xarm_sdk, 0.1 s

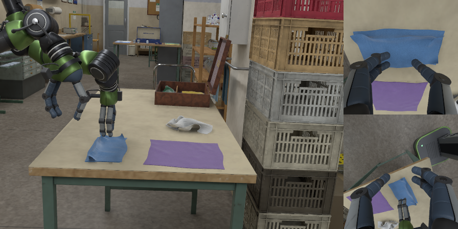R 440 -223 1033, 0 0 -100, -94 34 0, 46, tips 0 -32 146, 12 31 146, -12 31 147. L 525 11 920, 0 0 -100, 10 99 0, 46, tips 0 32 146, 12 -31 147, -12 -31 147. Base. Camera 675 -1201 1286, 5 97 -25, 100 -4 5
right.set_servo_cartesian([440.2, -223.1, 1032.7, 179.8, -0.3, -110.2])
right.set_gripper_position(312)
right.move_thumb(0.0, -32.0, 145.6)
right.move_index(11.5, 31.4, 146.5)
right.move_middle(-11.5, 31.3, 146.5)
left.set_servo_cartesian([525.3, 10.9, 920.3, 179.8, 0.1, 174.0])
left.set_gripper_position(309)
left.move_thumb(0.0, 32.2, 145.5)
left.move_index(11.5, -30.7, 146.7)
left.move_middle(-11.5, -30.6, 146.8)
base.move(0.0, 0.0, 0.0)

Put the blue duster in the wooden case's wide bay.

right.set_servo_cartesian([440.3, -223.1, 1032.6, 179.8, -0.3, -110.1])
right.set_gripper_position(308)
right.move_thumb(0.0, -31.6, 145.6)
right.move_index(11.5, 31.2, 146.4)
right.move_middle(-11.5, 31.1, 146.5)
left.set_servo_cartesian([524.9, 9.6, 905.9, 180.2, -0.1, 175.8])
left.set_gripper_position(308)
left.move_thumb(0.0, 32.4, 145.5)
left.move_index(11.5, -30.9, 146.7)
left.move_middle(-11.5, -30.7, 146.8)
